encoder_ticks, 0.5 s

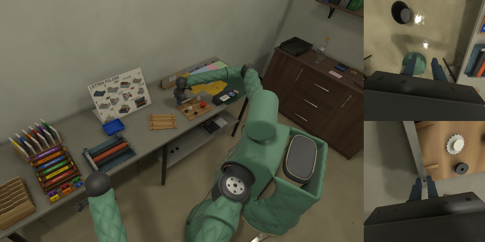R joints 86 69 -100 107 -96 77 152, 704 -456 839, 0 0 -100, -92 39 0, 15. L joints 97 95 -79 127 -79 105 88, 486 548 1109, -1 0 -100, 81 -59 -1, 38. Torso joints 634. Base. Camera 107 756 2052, 29 -63 -72, -86 -50 9
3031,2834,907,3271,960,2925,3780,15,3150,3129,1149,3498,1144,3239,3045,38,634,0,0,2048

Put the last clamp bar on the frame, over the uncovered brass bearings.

3083,2789,923,3316,993,2979,3729,0,3150,3128,1149,3498,1144,3239,3045,38,634,0,0,2048
